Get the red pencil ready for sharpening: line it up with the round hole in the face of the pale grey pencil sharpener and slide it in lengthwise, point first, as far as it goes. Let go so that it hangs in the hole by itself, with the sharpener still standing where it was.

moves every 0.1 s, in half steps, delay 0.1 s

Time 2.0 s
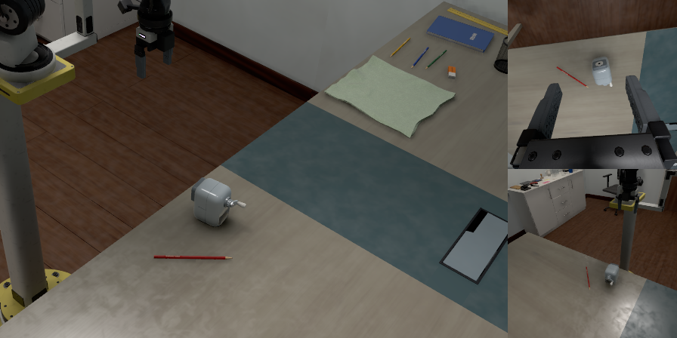C540 R465691552500600500560500580068

hold
R501510491500498500500
R504528475500496500500
R507554455500490500500
R512578434500482500500
R512590421500476500500
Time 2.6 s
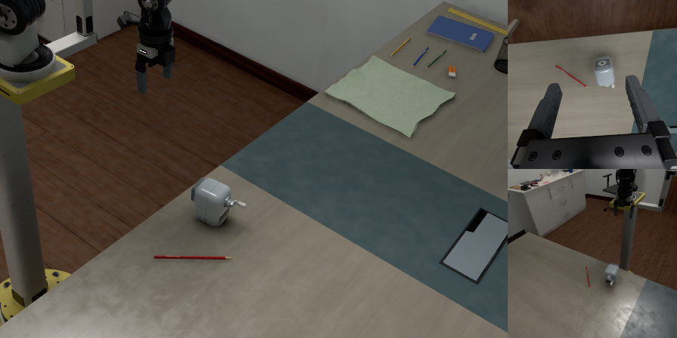C540 R466699545500600500556500583068

R513594417500472500500
R513594419500468500500
R513596419500464500500
R513596417497464499500
R513596417497464499500
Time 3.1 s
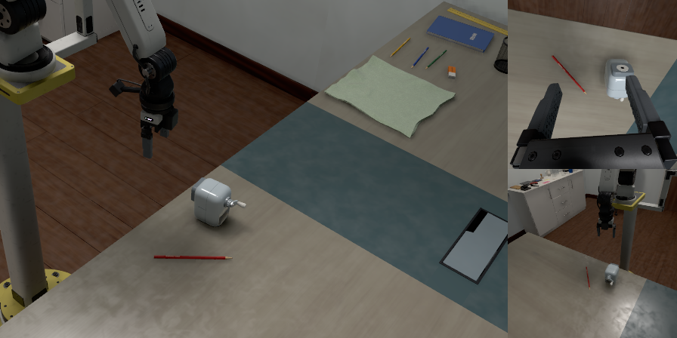C540 R470724523500600501531499595068

R513594419500464500500
R511594419500464500500
R511592419499468498500
R511588424499474498500
R509572437498482501500
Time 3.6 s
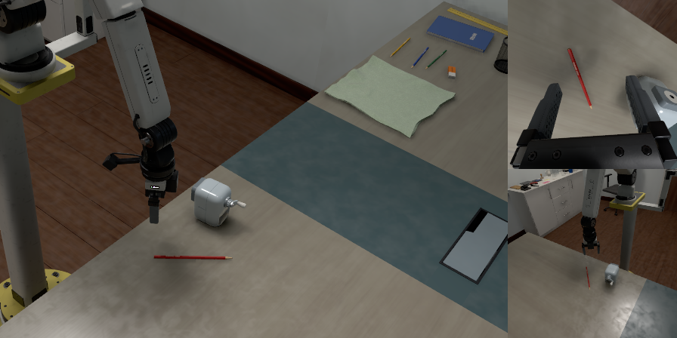C540 R473749502500600501501499600068

R505550456498488501500
R504528475
R503510490500498500500
hold
hold
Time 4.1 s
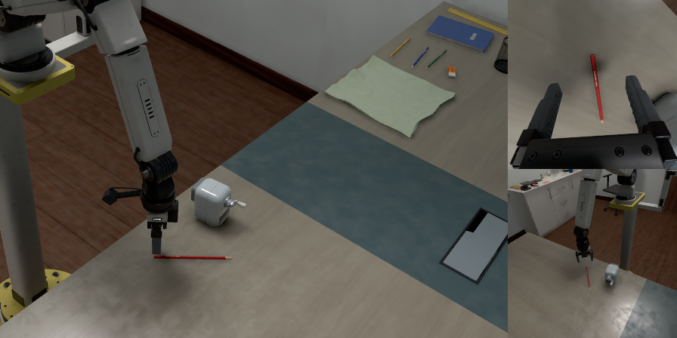C540 R474758494500600500493500600068

R500500500
hold
R504500501
R522504503
R543510506500500500489
R564520507
R575530509500498500487
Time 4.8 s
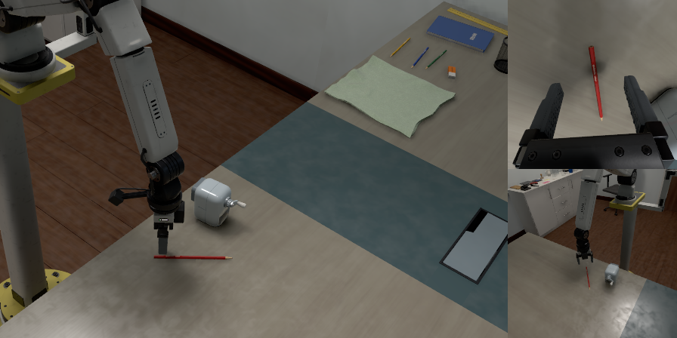C540 R479759494500600500493500600057

R573544508
R560554506
R535550502
R513538502
R504524501
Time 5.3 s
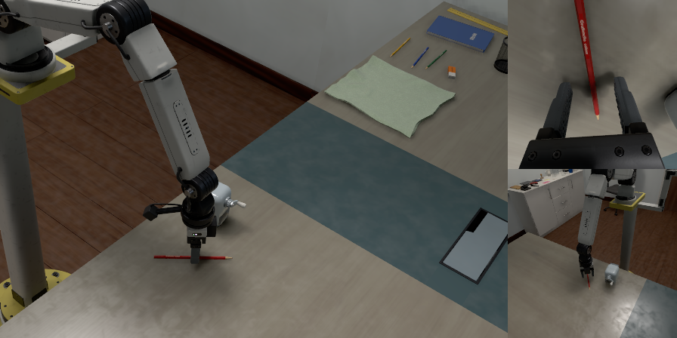C540 R494769496500600500492500600044

R500514500
hold
hold
R498502501
R498502501500500500460
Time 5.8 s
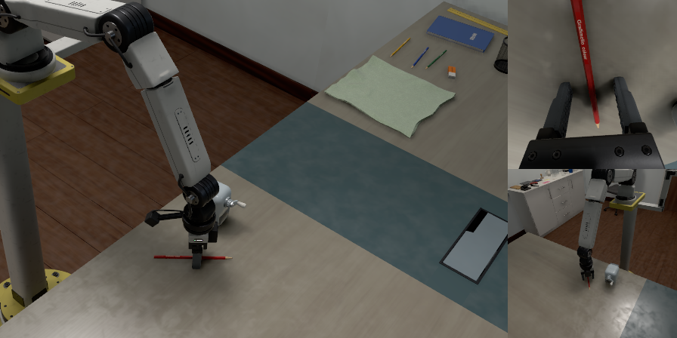C540 R495774496500600500492500600044

R498502501500500500460
R500502500500500500470
hold
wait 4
R491494512500502500500
R479482525500506500500
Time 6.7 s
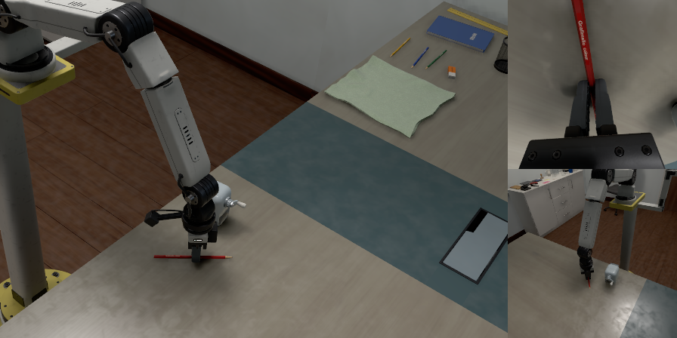C540 R495774496500600500492500600006

R462464543500512500500
R449454559500520500500
R438448569500532500500
R433446575500542500500
R431448580500552500500
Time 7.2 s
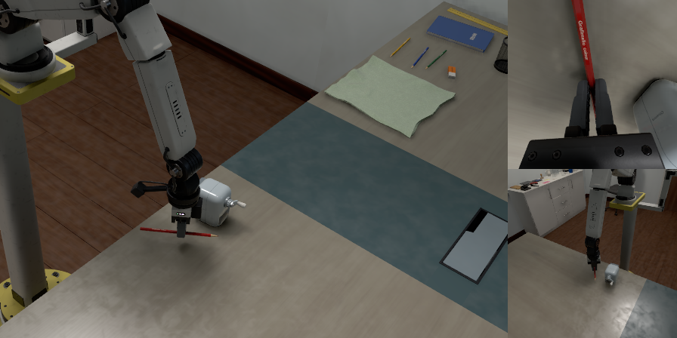C540 R484765508500600500507500600006

R431450585501556502500
R435456585503546501500
R442460582502530499500
R460470565500516500500
R476480545
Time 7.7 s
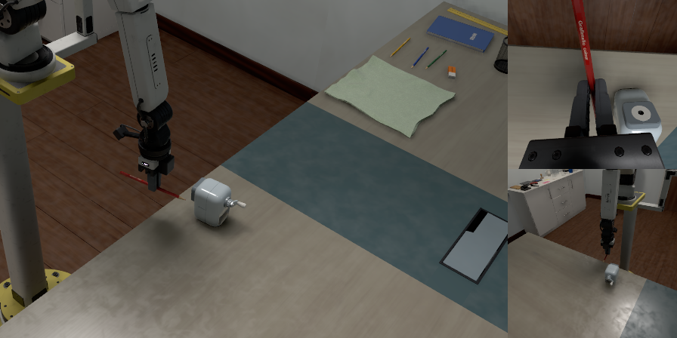C540 R467752530500600500546500589006

R489492523
hold
R500500500
hold
hold
R506508511
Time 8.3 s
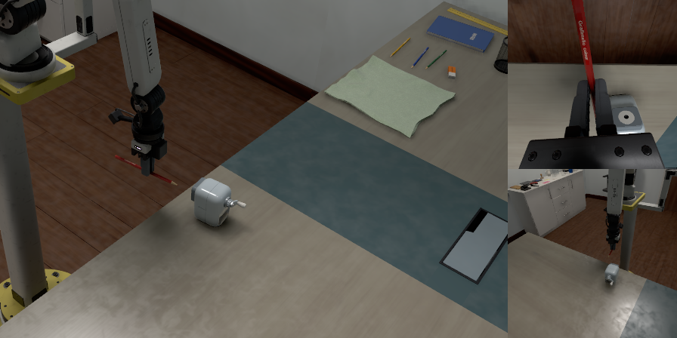C540 R464749536500600500548500588006

R514516521
R522524530
R525528534
R526526531
R525520521
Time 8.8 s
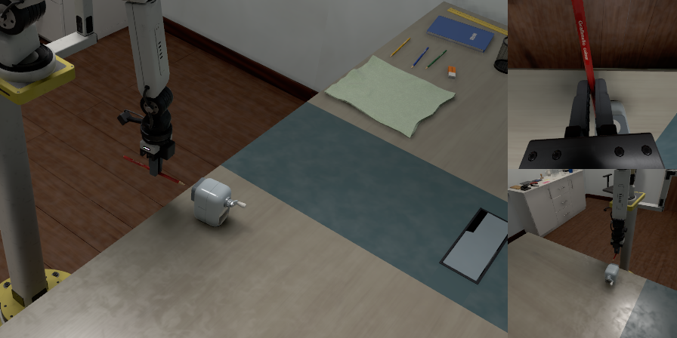C540 R468755542500600500548500588006

R521512512
R518506502
R517502494
R519502489
R525500487
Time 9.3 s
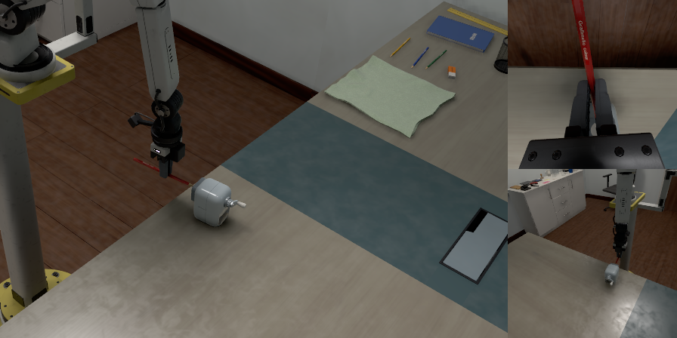C540 R474757543500600500548500588006

R529500485
R530500483
R532500482
R532500482
R532500482
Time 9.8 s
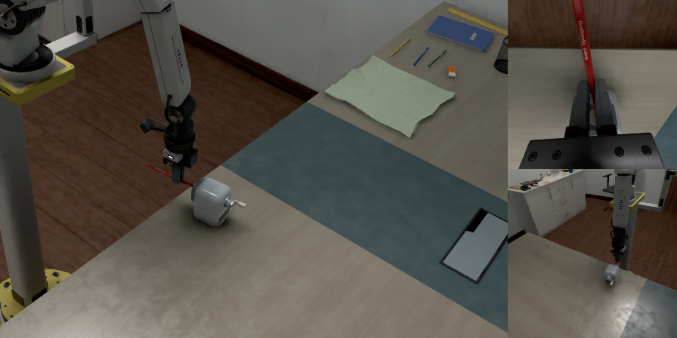C540 R481757539500600500548500588006

R529500485
R521500488
R516500490
R512500493
hold
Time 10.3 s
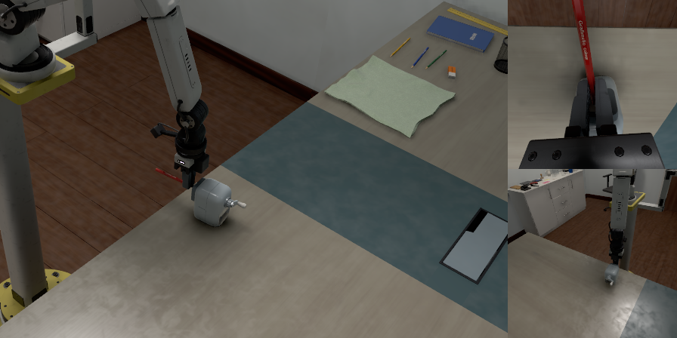C540 R487757536500600500548500588006

hold
R502500499
hold
hold
hold
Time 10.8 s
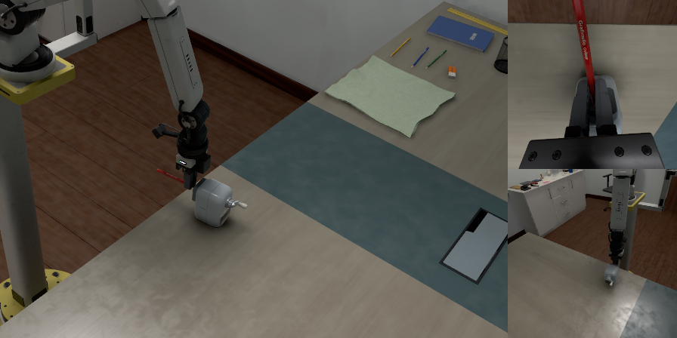C540 R488757536500600500548500588006

hold
hold
R500500500500500500520
hold
hold
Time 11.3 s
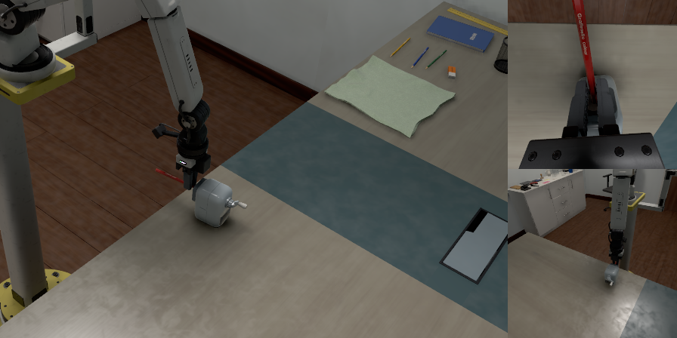C540 R488757536500600500548500588020

hold
R500498500
R500488500
R500470500500500500528
R500448500
R498430501500500500532
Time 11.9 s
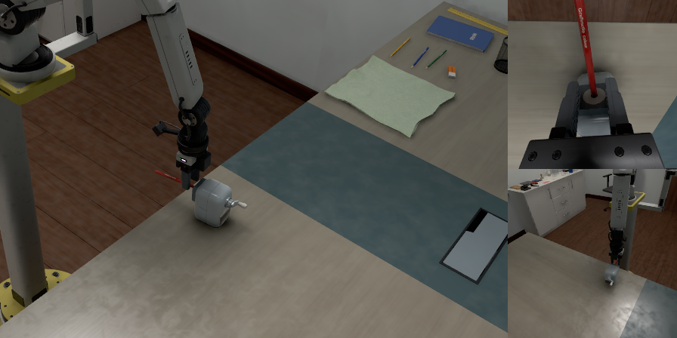C540 R488754536500600500548500588036

R500420500
R500420500
R500434500
R500454500
R500476500
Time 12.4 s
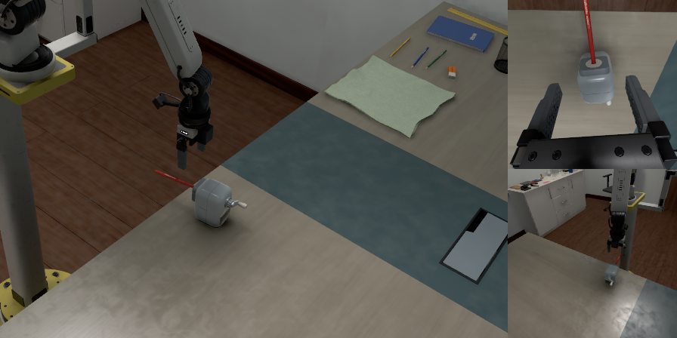C540 R488737536500600500548500588068

hold
hold
hold
hold
hold
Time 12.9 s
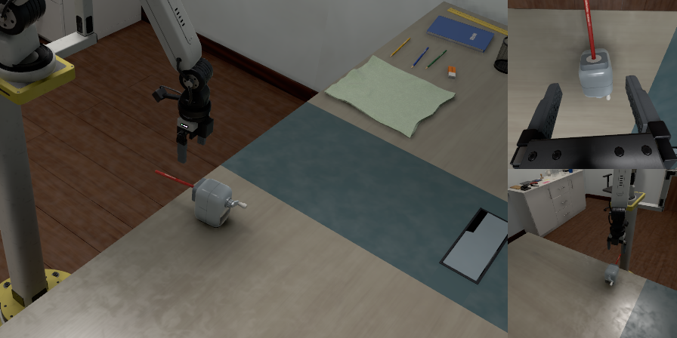C540 R488732536500600500548500588068

hold
hold
hold
hold
hold
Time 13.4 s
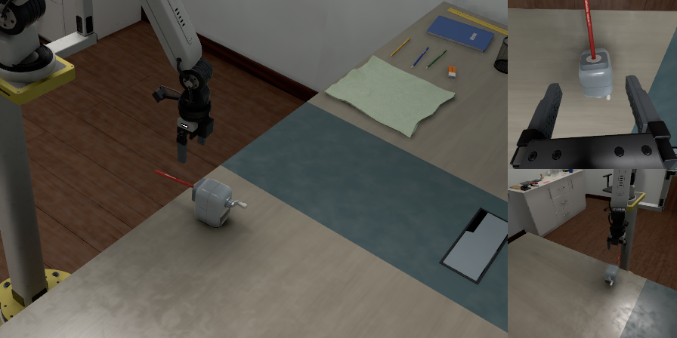C540 R488732536500600500548500588068

done
